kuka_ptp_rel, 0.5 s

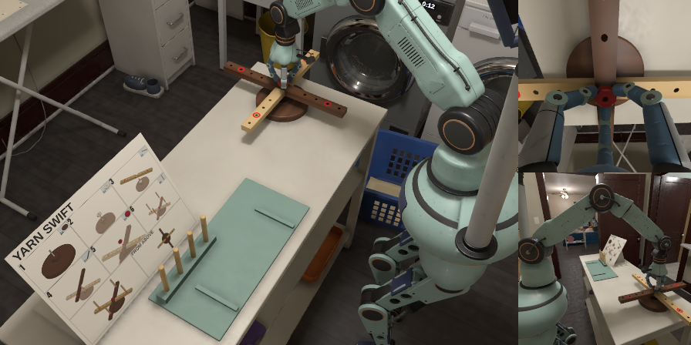R joints 28 46 79 4 50 -77, 512 -286 101, 0 0 -100, 70 72 0, 27, tips 0 -20 146, 20 10 146, -19 12 146. Torso joints 295. Base. Camera 161 992 1182, 21 -62 -76, -95 -32 0

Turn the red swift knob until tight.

PTP_REL {A1 -0.08, A2 0.19, A3 -0.18, A4 -0.23, A5 0.16, A6 56.30}
GRIP(12.4)
SET_index({index_x -0.9, index_y 1.4, index_z 0.1})
SET_middle({middle_x -1.5, middle_y -0.4, middle_z 0.0})
